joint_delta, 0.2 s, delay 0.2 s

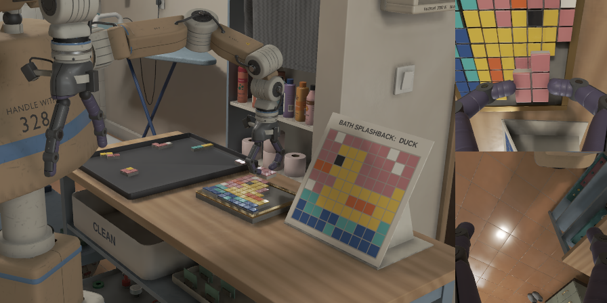R joints 155 30 -126 108 -77 51 67, 337 -271 357, 0 0 -100, 0 100 0, 126, tips 0 -74 146, 0 74 147. L joints 105 52 -125 75 -68 14 -4, 422 479 78, 0 0 -100, 45 89 0, 32, tips 0 25 130, 0 -24 131. Torso joints 522. Base. Camera 894 -1110 688, -33 89 -32, 94 35 1

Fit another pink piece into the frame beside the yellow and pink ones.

R498498498496500500497500i500500500 L499497500495501502499486t500494498i500509497 B505497499
